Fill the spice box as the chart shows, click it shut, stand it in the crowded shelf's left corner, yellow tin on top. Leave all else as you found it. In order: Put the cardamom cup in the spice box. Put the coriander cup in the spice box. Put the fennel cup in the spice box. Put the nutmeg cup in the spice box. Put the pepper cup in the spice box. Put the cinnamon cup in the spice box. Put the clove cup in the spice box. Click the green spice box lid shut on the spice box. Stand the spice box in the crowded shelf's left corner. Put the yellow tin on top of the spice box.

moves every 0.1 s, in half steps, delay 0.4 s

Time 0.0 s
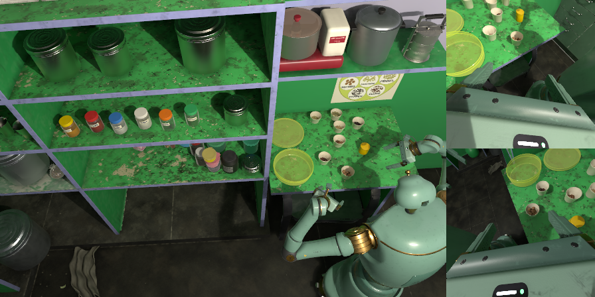C556 R686884489428569512516500599110e778894498 L613894444551563559573505432110e557919381

hold
R501496498 L501496498
R501488498e505486495 L501488498e498482485
R501478496e509474490 L501480498e499466475
R501470496e510464486 L501470496e501456471
R501462496502500501500e510458484 L503462497502500501500e501450471
R502454499e509452484 L501456498e501442473
R502448499e506448487 L501448498e499434475
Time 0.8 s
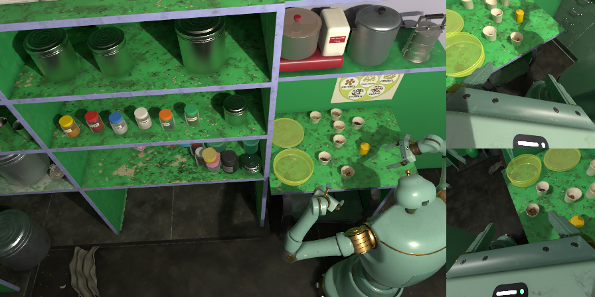C556 R686883489428569512516500599110e778893497 L613893444551563559573505432110e557918380

R501448498e503448488 L501446498e497432479
R501456498e503456488 L500456500e501444482
R500460500e506458487 L500460500e502452484
R500460500e506458487 L500460500e504450485
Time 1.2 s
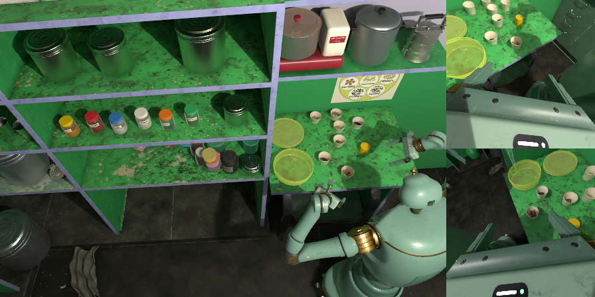C556 R686874489428568512516499599110e780884494 L613884443551563559573506432110e557906374

R501458498e506456487 L501456498e502448484
R501458498e505456489 L501458498e502448484
R500460500e503458490 L500462500e502452486
R500460500e503460490 L500462500e503452488
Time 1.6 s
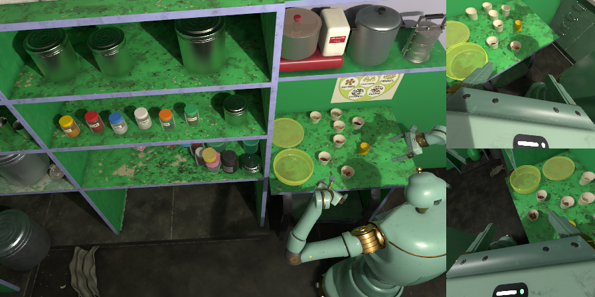C556 R686864489428568512516499599110e781874492 L613875443551563559573506431110e557894370

R500458500e503458490 L500458500e503448488
R501458498e505458491 L501458498e503448488
R500460500e503458490 L501458498e503450488
R500458500e505456491 L500458500e503450490
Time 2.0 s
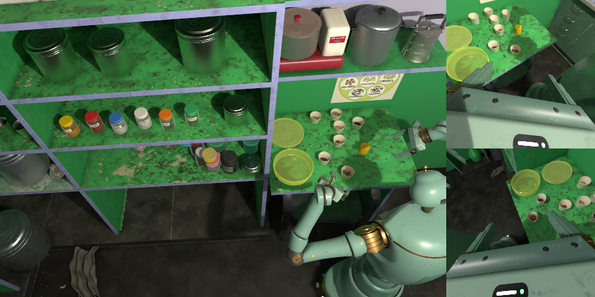C556 R686856489428568512516499599110e782865489 L613866443551563559573506431110e558883366

R500458500e505456491 L499458502e503448490
R500458500e503456490 L500458500e503448490
R500456500e502456492 L500456500e503448490
R500452500e502452492 L500452500e503444490
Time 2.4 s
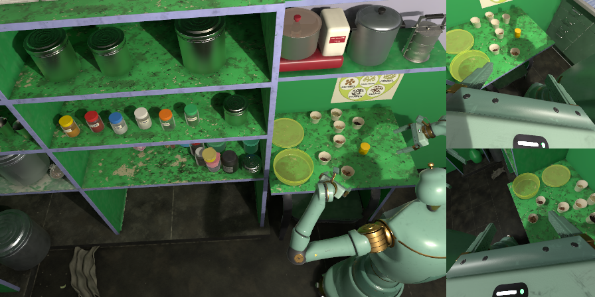C556 R686847489428568512516499599110e782856487 L613857443551563559573506431110e558872364

R500456500e504454493 L500456500e503446490
R500458500e504454493 L500458500e502448492
R500458500e502458492 L500460500e502452494
R500458500e502458494 L500456500e502452494
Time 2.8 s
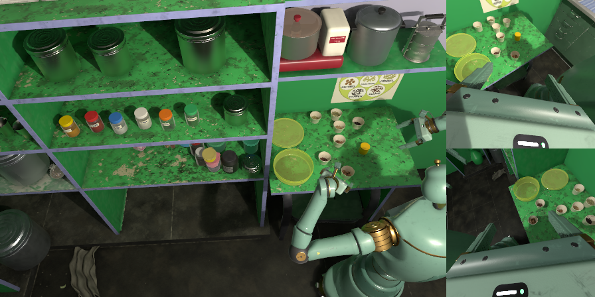C556 R686838489428568512516499599110e783846486 L613848443551563559573506432110e559861362

R500458500e502456494 L500458500e502450494
R502462501498500499500e503460495 L500462500e502456494
R502464501e503462495 L500464500e502456494
R500468500e503464495 L500466500e502458492
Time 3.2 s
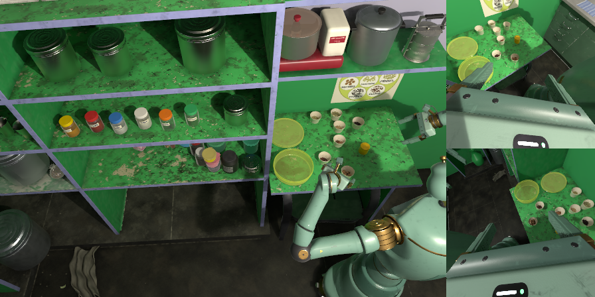C556 R686830489428568512516499599110e783836484 L613840444551563559573506431110e559850360

R500474500e506468493 L500472500e502456484
R501482498e505478495 L501484498498500499500e502464486
Re502490499 L501492498e500480492
R500498500
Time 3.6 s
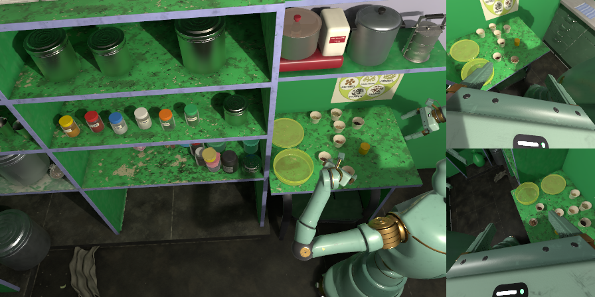C556 R686821489428569512516500599110e783827483 L613831444551563559573506431110e559840359

hold
hold
L501498498
E499500
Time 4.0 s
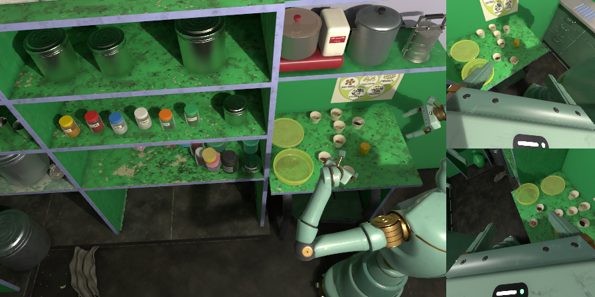C556 R686818489428569512516500599110e784823482 L613828444551563559573505431110e560833356

E484497
E455492
E424486
E403482
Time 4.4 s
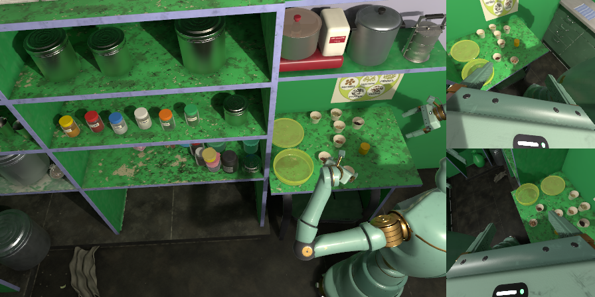C556 R686818489428569512516500599110e784823482 L613828444551563559573505431110e560833356

E403482
E424485
hold
hold
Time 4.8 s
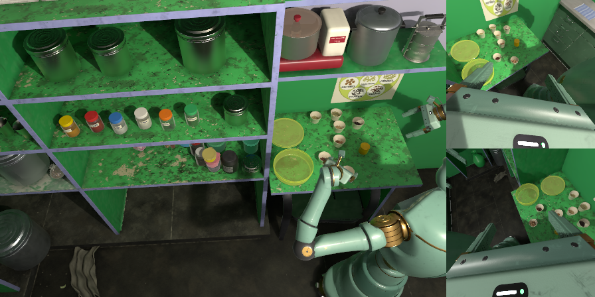C556 R686818489428569512516500599110e784823482 L613828444551563559573505431110e560833356

hold
hold
hold
hold
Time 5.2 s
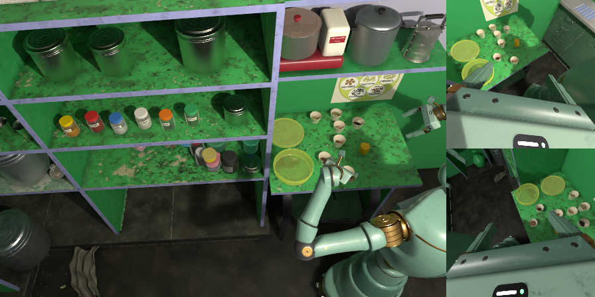C556 R686818489428569512516500599110e784823482 L613828444551563559573505431110e560833356

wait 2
R497500495501496502500
R489502490500490506500
R481506484501482510500e500516500
R474506478500476515500e500520500
R470506471499472521500e498532501
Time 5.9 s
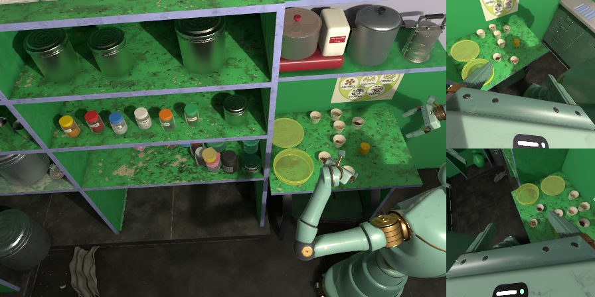C556 R686818489428569512516500599110e784823482 L613828444551563559573505431110e560833356

R464504466499468527500e496544501
R462498465499466535500e496550499
R462488465497466544500e498554494
R467482467495472553500e499560490
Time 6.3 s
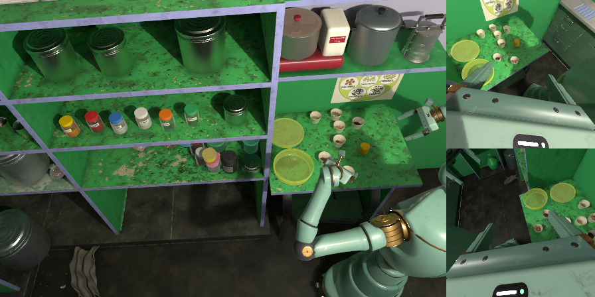C556 R682819486423564503504501600110e784826482 L613828444551563559573505431110e560833356

R471472477493480560500e500568485
R478468493490490565500e501570481
R488464516487502568500e504572474
R498468540482516567500e504578468
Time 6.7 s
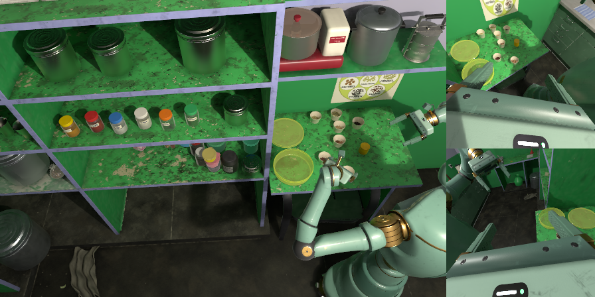C556 R674819479412543482480499598110e783835482 L613828444551563558573505431110e560833356

R509480566479532561500e504578462
R521502589477546554500e508578452
R533530611471558541500e511574447
R543562625468568527500e511570441
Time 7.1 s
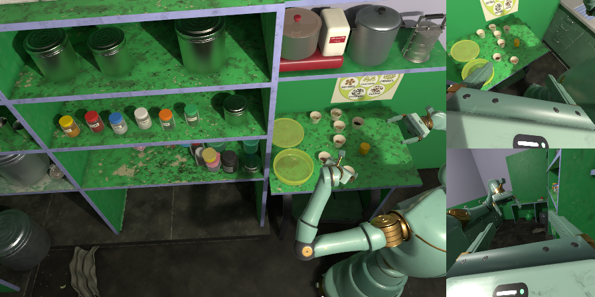C556 R669812478404493474475494597110e783849478 L613828444551563559573505431110e560833356

R554598626464574512500e512566437
R564632618462574496500e516558434
R570664600459570478500e517550431
R575678571458564467500e516542434
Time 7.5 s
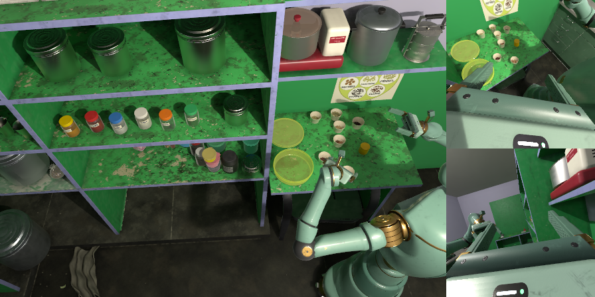C556 R674815498410459512510508599110e785865469 L613828444551563559573505431110e560833356

R578688544456556458500e516536434
R579690518456546452500e516530436
R580684496457534447500e515522440
R574666476458526449500e514518445
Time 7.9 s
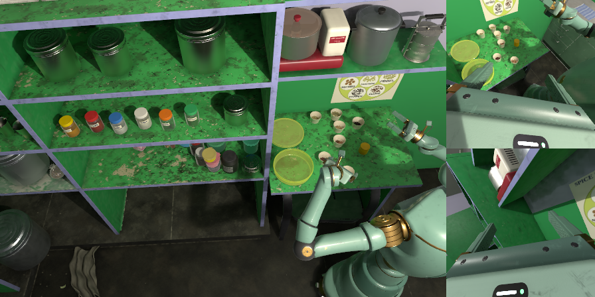C556 R687844521428475565558529576110e789877456 L613828444551563559573505431110e560833356

R568648461461518452500e512514451
R559620456467512459500e510510458
R550598456472506464500e509506464
R538570463478504473500e506504476
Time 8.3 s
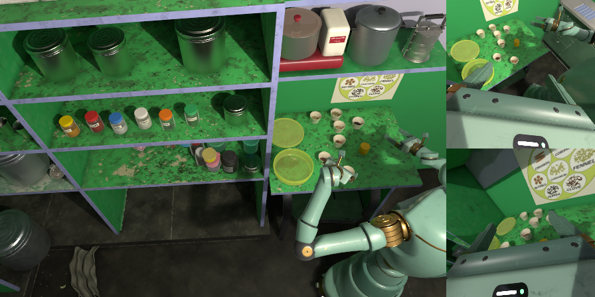C556 R704883523450520584586521546110e792883442 L613828444551563559573505431110e560833356

R528550472483502482500e504504482
R514526484489500490500
R507510494
R501502498
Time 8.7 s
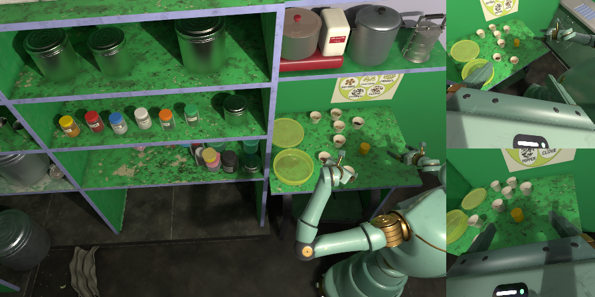C556 R716907514466551579593504537110e795885432 L613828444551563559573505431110e560833356

hold
hold
hold
B502501504
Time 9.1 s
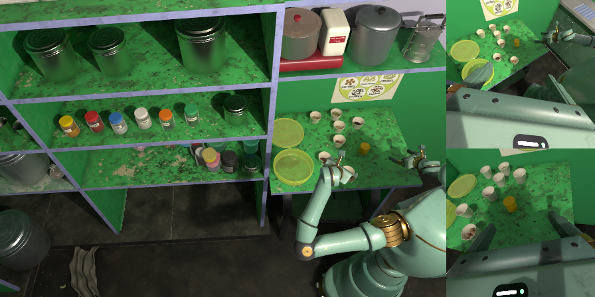C556 R719912511470557576593500536110e796885430 L613828444551563559573505431110e560833356

B506504511
B511506518
B515509524
B518511531
B522514537
B525516543
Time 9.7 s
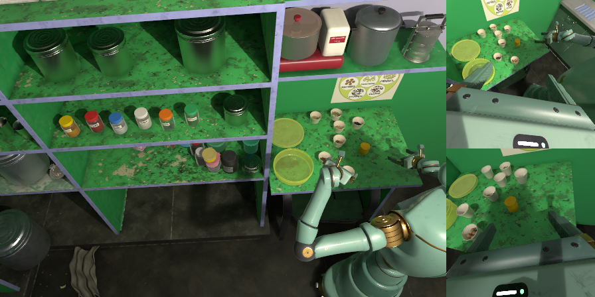C556 R716912512469557576593501538110e794885432 L612828443550563559574505433110e559833355

B527517547
B530519551
B532520554
B533521556
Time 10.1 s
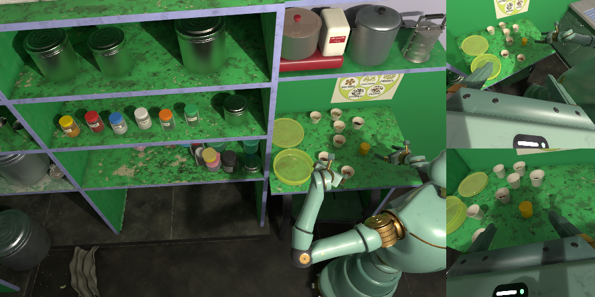C556 R698912519462557573589501546110e783885446 L600828441545563563579505439110e555833349

B533522558
B534522559
B533521558
B533521557
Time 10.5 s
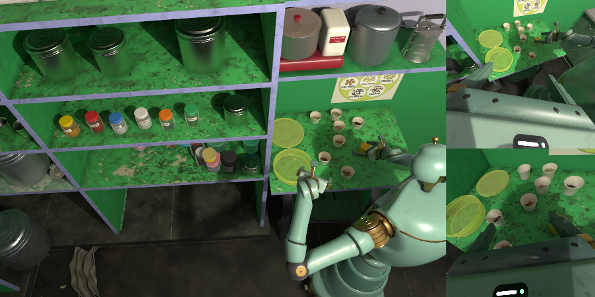C556 R665912526452557566581500558110e760885467 L580828435535563569587505452110e549833337

B532521555
B530519551
R500498498 B527517547
B524515542
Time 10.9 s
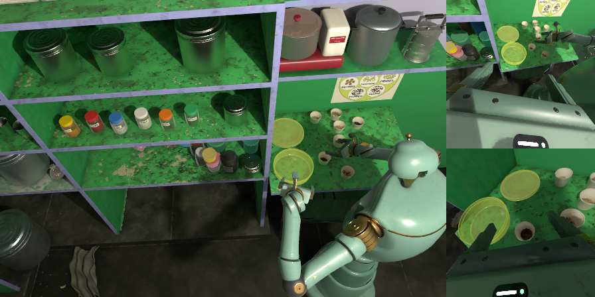C556 R632912528443557558572500570110e731885486 L561828425524563574594505465110e546833322

B522514537
B518511530
B514509524
B510506517
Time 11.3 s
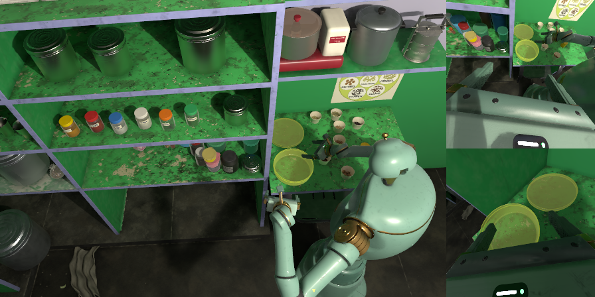C556 R593912525433557548558500581110e702885499 L541828411511563577598505482110e545833308

B506503510
hold
hold
hold
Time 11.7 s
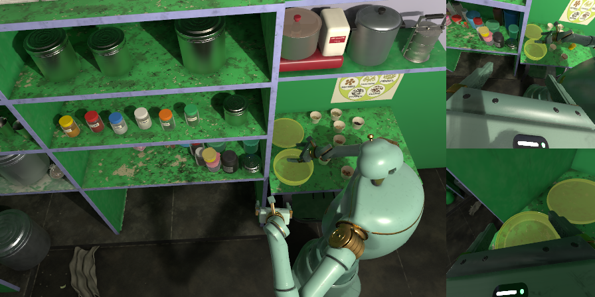C556 R573912520429558541550500586110e684885504 L532828401504563578600505492110e545833300

hold
hold
hold
hold
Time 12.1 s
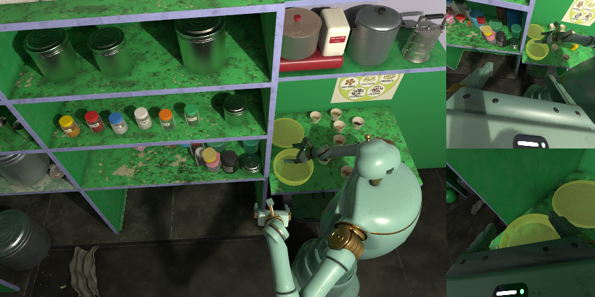C556 R569912519428557540549500587110e680885505 L531828400502563578600505493110e545833298

hold
L503498503502502501500
L506498511506506501500
L508496521513512500500e499508502
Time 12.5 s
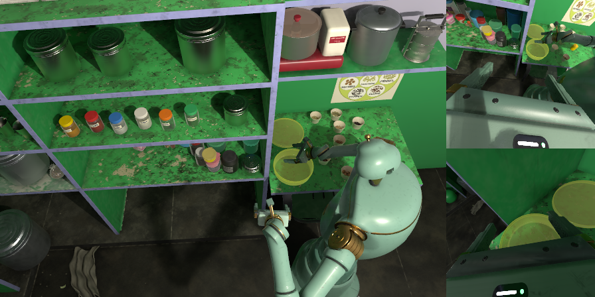C556 R569912519428557540549500587110e680885505 L531828400502563578600505493110e545833298

L512494532521516498500e499512502
L515488540529518500500e497520507
L515484544535520501500e493532510
L513478548542520500500e494536513
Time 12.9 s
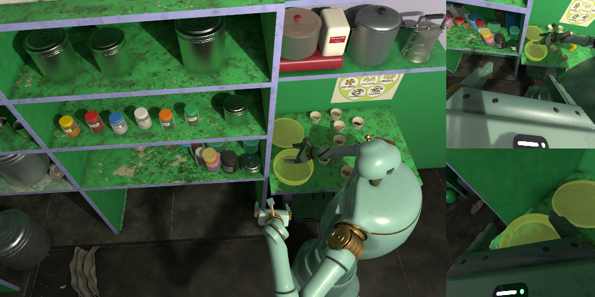C556 R569912519428557540549500587110e681885505 L532828401504561579599505490110e544834299

L507472547548514496500e499540513
L499466546555508495500e502544514
L485466542558500494500e504550515
L468468536558488489500e506550516
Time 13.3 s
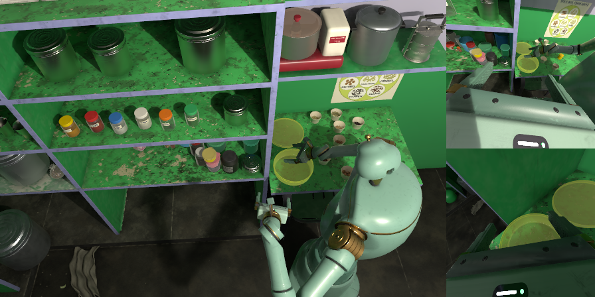C556 R569912519428557540549500587110e681885505 L534826409515545588598508480110e543838300

L447474529557476487500e511554514
L425490518552464482500e516556514
L408512508543454478500e521560516
L397540499531446475500e526562516
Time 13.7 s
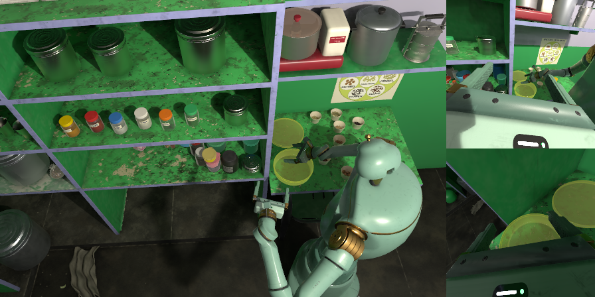C556 R569912519428557540549500587110e681885505 L533818419521504598597514479110e543847304

L390572491520438472500e531560514
L391606483504434467500e534556513
L403636475490436465500e539554511
L426660470476442462500e541548510
